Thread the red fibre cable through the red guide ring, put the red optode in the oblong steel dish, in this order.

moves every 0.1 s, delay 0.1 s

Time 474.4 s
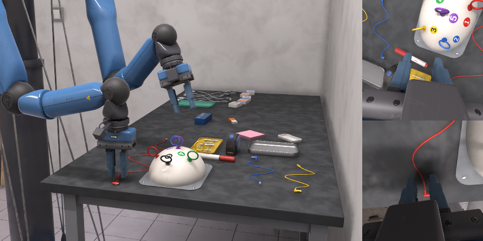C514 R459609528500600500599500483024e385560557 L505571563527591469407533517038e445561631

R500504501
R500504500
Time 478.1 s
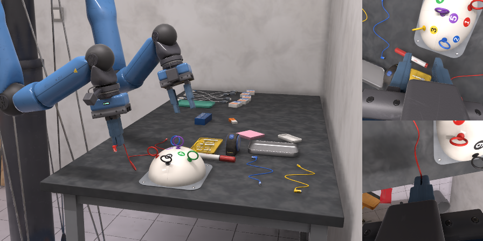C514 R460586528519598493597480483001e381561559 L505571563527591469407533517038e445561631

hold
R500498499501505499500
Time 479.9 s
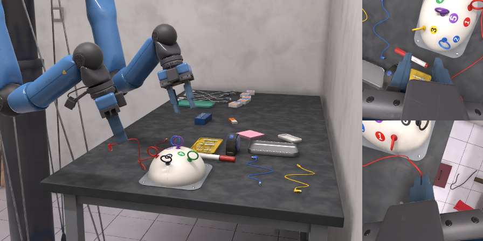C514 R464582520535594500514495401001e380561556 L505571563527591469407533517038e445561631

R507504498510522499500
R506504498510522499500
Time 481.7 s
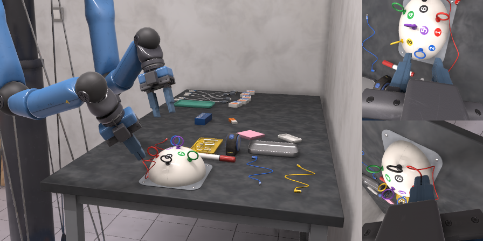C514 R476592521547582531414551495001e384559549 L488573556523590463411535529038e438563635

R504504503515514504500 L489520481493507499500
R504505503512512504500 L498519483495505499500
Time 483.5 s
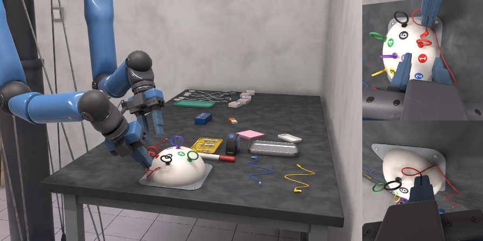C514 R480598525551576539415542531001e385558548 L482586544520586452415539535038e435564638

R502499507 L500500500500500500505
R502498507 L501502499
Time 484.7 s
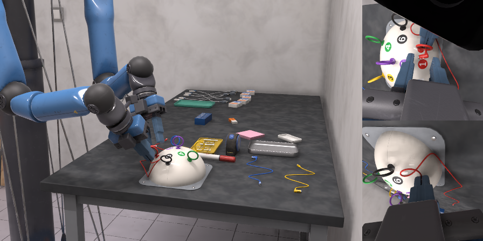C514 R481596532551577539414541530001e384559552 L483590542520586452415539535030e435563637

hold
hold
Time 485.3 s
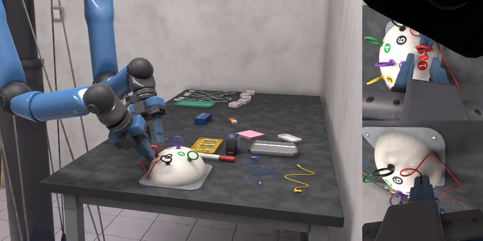C514 R481596532551577539414541530001e384559552 L483591541520586452415539535030e436563636

L500503498
hold
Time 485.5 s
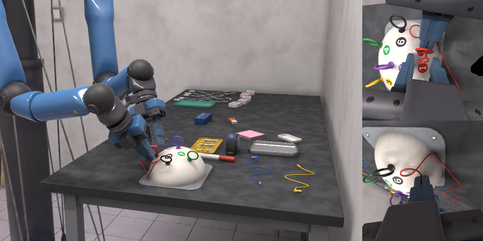C514 R481596532551577539414541530001e384559552 L484593540520586453415539535030e436563636

L500500500
L500500500500500500470
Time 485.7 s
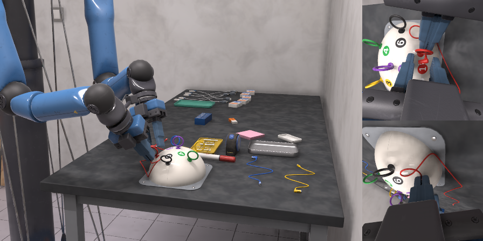C514 R481596532551577539414541530001e384559552 L484593539520586453415539535030e436563635

hold
hold
hold
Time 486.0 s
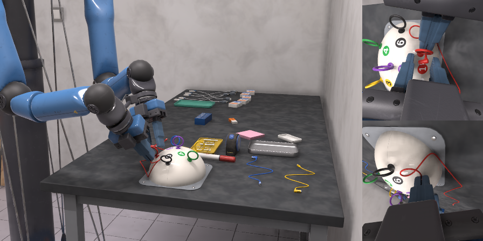C514 R481596532551577539414541530001e384559552 L484593539520586453415539535030e436563635

hold
hold
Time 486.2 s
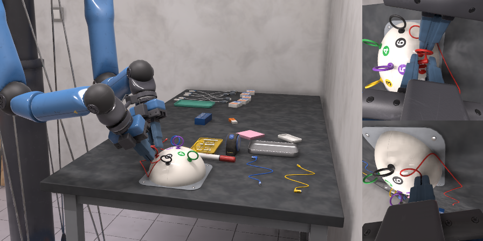C514 R481596532551577539414541530001e384559552 L484593539520586453415539535017e436563635

R500500501500500500510
R500500501500500500509
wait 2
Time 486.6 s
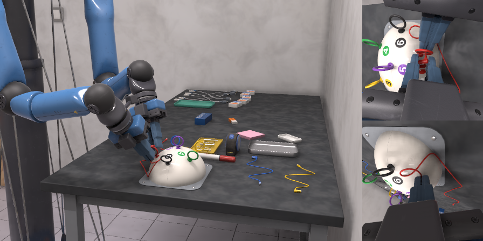C514 R481596532551577539414541530001e384559552 L484593539520586453415539535016e436563635

hold
hold
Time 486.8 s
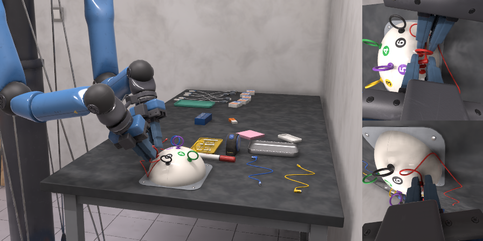C514 R481596532551577539414541530009e384559552 L484593539520586453415539535016e436563635

R499498499500500500503 L500498502
R494492494 L500492509
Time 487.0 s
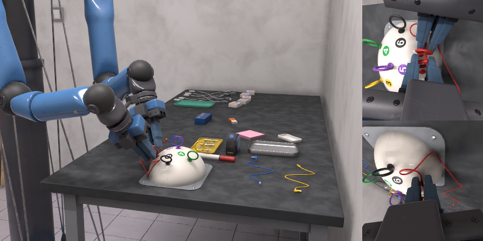C514 R482596532551577539414541530009e384559552 L484593539520586453415539535016e436563635

R488484488499501500506 L501484517
R485479482495502501500 L505478527501502499500
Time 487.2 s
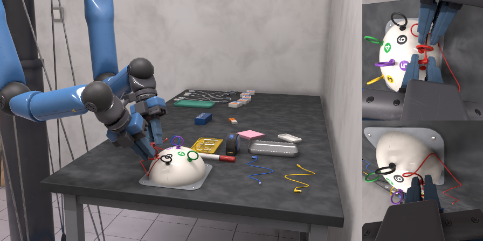C514 R480595531551577539414541530009e384559551 L484592541520586453415539535016e436563636

R484477478489502503500 L510474535503504497500
R486478476485503505500 L516475539506506495500
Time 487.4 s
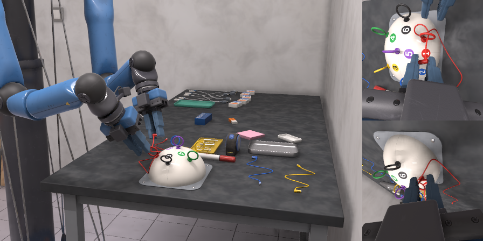C514 R477590527551578535414542530015e383560551 L485587547520586453416540537016e435564639

R489479475483504506504 L523478539509508494500
R492479474483504505500 L531483535512509493500
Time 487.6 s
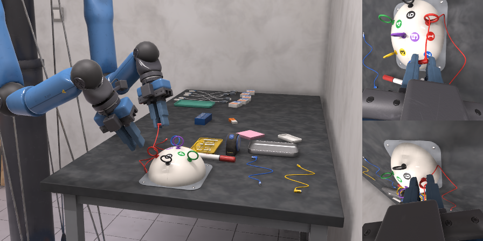C514 R473584521548585522413542527019e382560551 L489580557521587457420541544016e435564641

R493479473483504505500 L538487529512509492500
R492479473482504505500 L544491523511509492500
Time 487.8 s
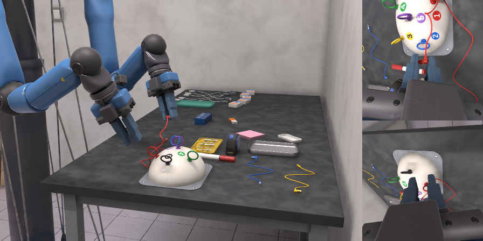C514 R471580515545589509413542524019e384559551 L497576565524590463426542553016e437564640

R492479475483503505500 L547494519511509492500
R493481478486503504500 L548495517509509492500
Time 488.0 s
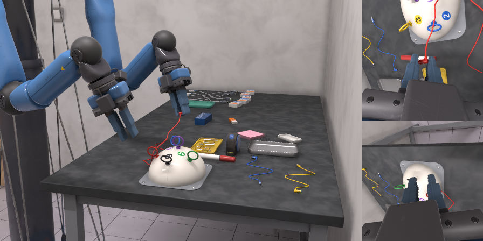C514 R469575509542591496412542521019e385559550 L507575569526591468432541561016e441563637

R494484482488503504500 L548495516508510492500
R496489487491502503500 L548495515507510493500
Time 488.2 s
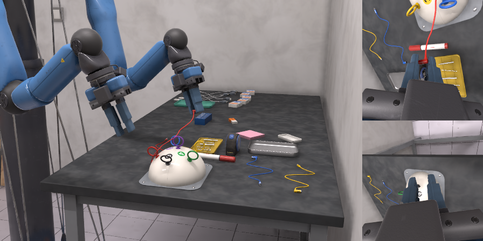C514 R468572505540591488411541519019e387558550 L515574572528591471438541567016e446562634

R498492491494501502500 L548495515507510493500
R499496495 L548495515507510493500
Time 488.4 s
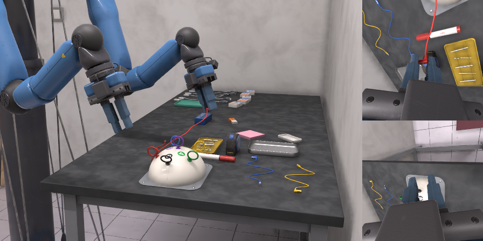C514 R467569502537591480410540517019e388558549 L528573576532591474447539575016e452560632

R499499499499500500500 L548496515507510494500
L548499516508510495500
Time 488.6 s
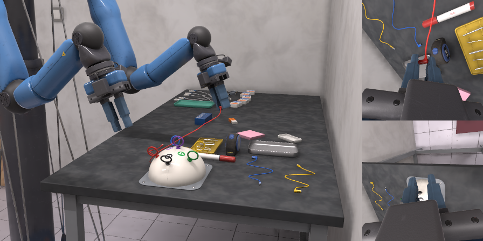C514 R467568501536591479410540517019e388557549 L539572579534591476455538581016e458558631

L547503515508510495500
L544511515508510496500
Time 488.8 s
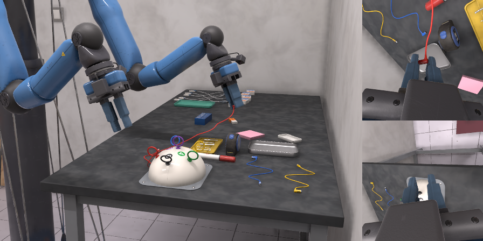C514 R467568501537591479410540517019e388558549 L549572582535591479463534587016e464555629

L542519515509510497500
L539525514509510498500
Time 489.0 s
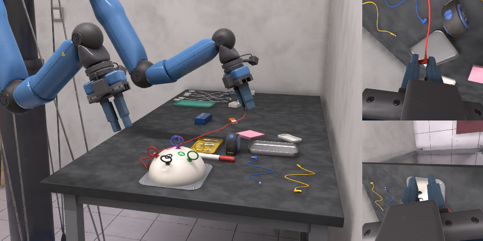C514 R467568501537591479410540517019e388558549 L559576586536592482471529591016e470552629

L536527513510509498500
L532525512509508498500
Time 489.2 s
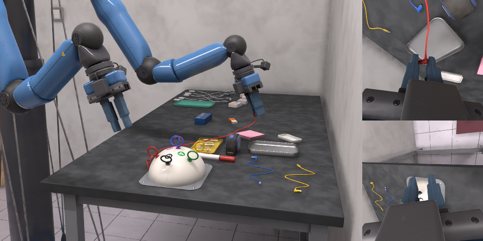C514 R467568501537591479410540517019e388558549 L568581589535593486478522595016e475549628

L527521509508507498500
R500499500 L520516507506505498500
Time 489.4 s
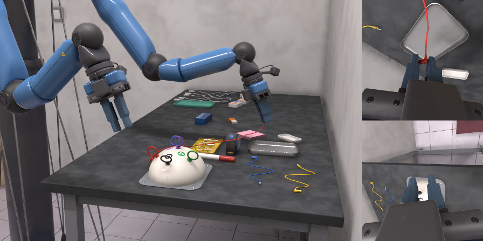C514 R467568501537591479410540517019e388558549 L573586591536593490483517597016e480546628

L513510505503504498500
L506505502
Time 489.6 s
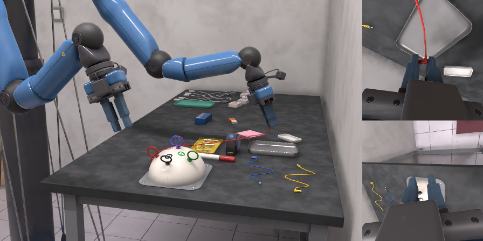C514 R467568501537591479410540517019e388558549 L579590593537593493488512599016e483543627

hold
L500500500501500500500
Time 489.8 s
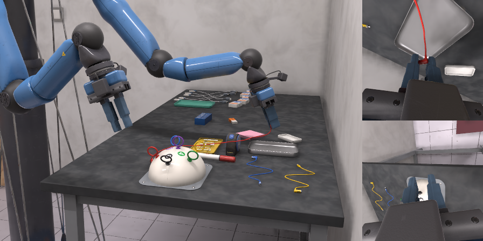C514 R467568501537591479410540517019e388558549 L580591593537592493490512599016e484543627

hold
hold
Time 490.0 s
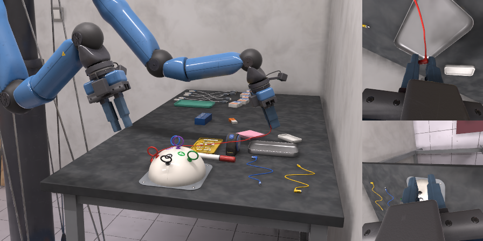C514 R467568501537591479410540517019e388558549 L580591593537593493490511599016e484542627

hold
hold
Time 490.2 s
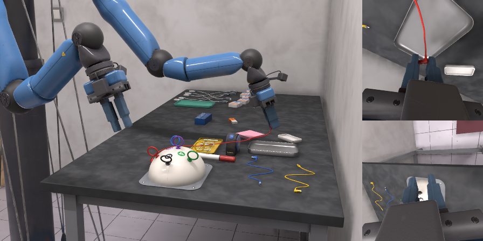C514 R467568501537591479410540517019e388558549 L580591593537593494490511599016e484542627

hold
hold
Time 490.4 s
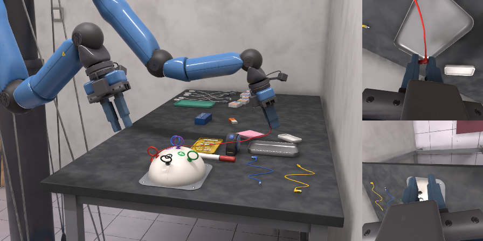C514 R467568501537591479410540517019e388558549 L580591593537593494490511599016e484542627

hold
hold
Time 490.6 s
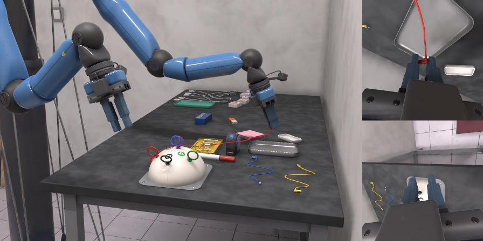C514 R467568501537591479410540517019e388558549 L580591593537593494490511599016e484542627

hold
hold
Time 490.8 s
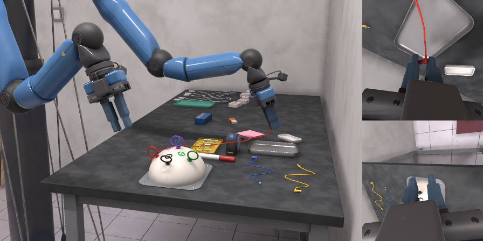C514 R467568501537591479410540517019e388558549 L580591593537593494490511599016e484542627

hold
hold
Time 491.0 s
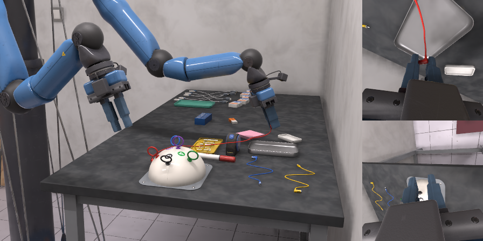C514 R467568501537591479410540517019e388558549 L580591593537593494490511599016e484542627

hold
hold
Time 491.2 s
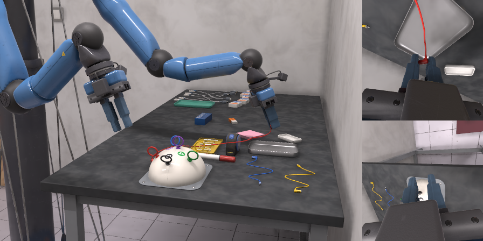C514 R467568501537591479410540517019e388558549 L580591593537593494490511599016e484542627

hold
hold
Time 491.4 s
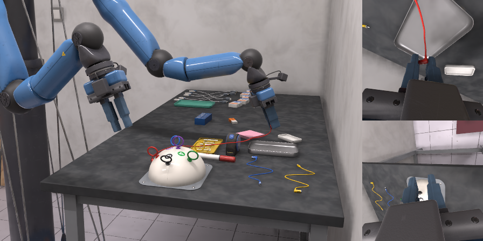C514 R467568501537591479410540517019e388558549 L580591593537593494490511599016e484542627

hold
L500508499
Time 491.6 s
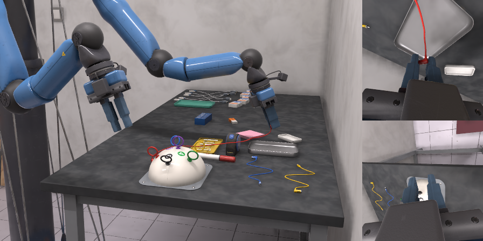C514 R467568501537591479410540517019e388558549 L580591593537593494490511599016e484542627

L501518498
L502524497
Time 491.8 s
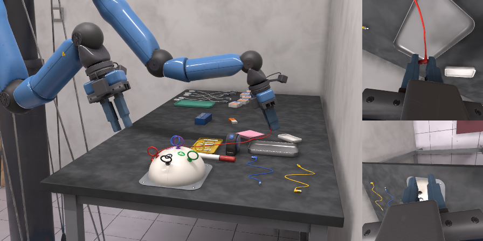C514 R467568501537591479410540517019e388558549 L580594593537593494490511599016e484542627

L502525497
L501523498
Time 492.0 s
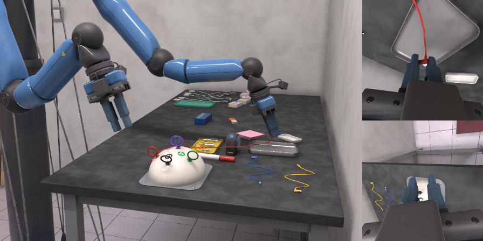C514 R467568501537591479410540517019e388558549 L580599592537593494490511599016e485542626

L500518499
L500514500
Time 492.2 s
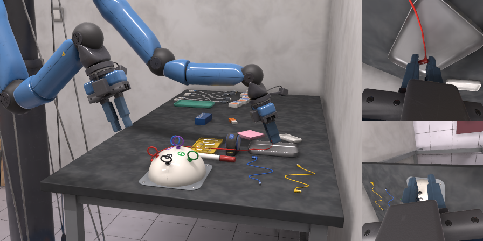C514 R467568501537591479410540517019e388558549 L581604591537593494489511599016e485541626

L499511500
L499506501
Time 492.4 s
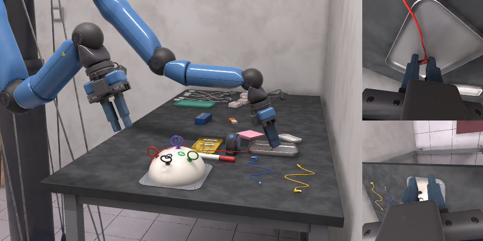C514 R467568501537591479410540517019e388558549 L581606591537593494490511599016e486540626

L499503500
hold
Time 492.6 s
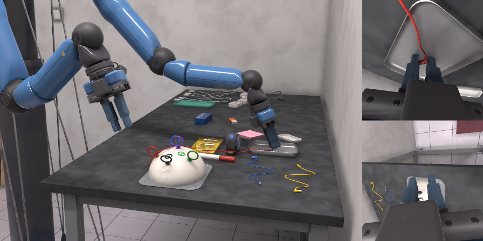C514 R467568501537591479410540517019e388558549 L581608592538592493490511599016e486540626

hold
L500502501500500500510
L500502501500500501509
